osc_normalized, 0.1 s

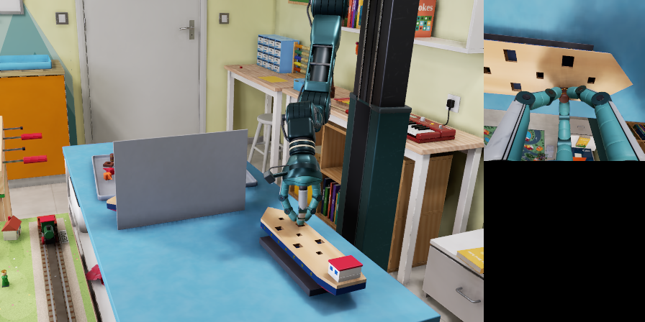R 297 475 84, -3 1 -100, -23 -97 0, 11, tips 0 -14 152, 11 7 152, -13 8 152. Base. Camera 690 1544 624, -21 -92 -34, -98 21 3

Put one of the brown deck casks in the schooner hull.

[-0.001, 0.002, -0.010, 0.000, 0.000, 0.000, 1.00, 0.000, 0.000, 0.000, 0.000, 0.000, 0.000, 0.000, 0.000, 0.000, 0.000, 0.000, 0.000]
